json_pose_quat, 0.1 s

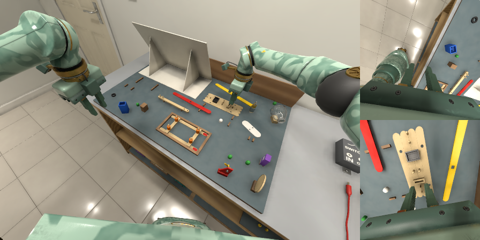R 637 -200 63, 0 -1 -100, 87 -49 0, 24. L 427 299 186, 1 1 -100, 94 -35 0, 30. Base. Camera 144 7 511, 62 6 -78, 9 -100 0
{"right": {"position": [0.637, -0.200, 0.063], "rotation": [0.003, 0.864, 0.504, -0.001], "gripper": 0.024}, "left": {"position": [0.427, 0.299, 0.186], "rotation": [0.004, -0.821, -0.571, -0.006], "gripper": 0.030}, "base": [0.000, 0.000, 0.000]}

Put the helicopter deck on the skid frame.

{"right": {"position": [0.638, -0.200, 0.064], "gripper": 0.064}}
